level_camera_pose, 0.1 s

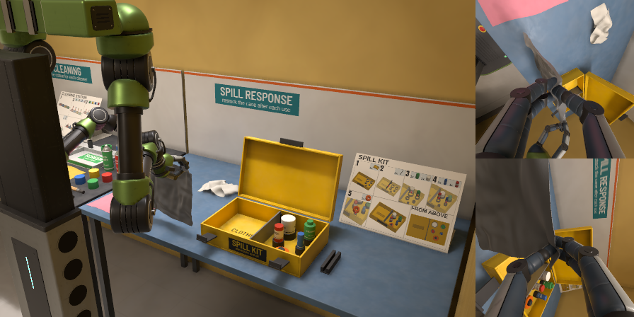R -211 621 1445, 50 41 76, 30 -91 29, 0, tips 0 -4 145, 12 3 148, -12 6 147. L -378 619 1582, 50 86 0, 73 -42 54, 0, tips 0 4 145, 12 -3 148, -12 -1 147. Base. Camera 1736, 0 38 93, 100 1 0
R447655611550541576530409529000t500500500i500500500m500500500 L405655646550586500573458554000t500500500i500500500m500500500 B500500500

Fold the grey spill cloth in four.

R447656611550540577523408533000t500523486i500481489m500482491 L402656642553585499570457557000t500481490i500518491m500517491
